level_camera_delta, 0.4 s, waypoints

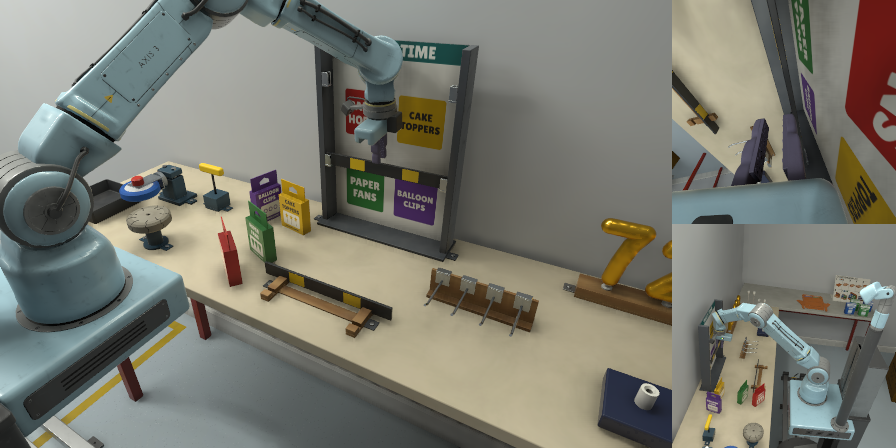R 89 373 911, 5 100 7, 52 -9 85, 18. Camera 598, -1 52 86, 100 3 0

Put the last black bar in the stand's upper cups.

R427558381504500516504
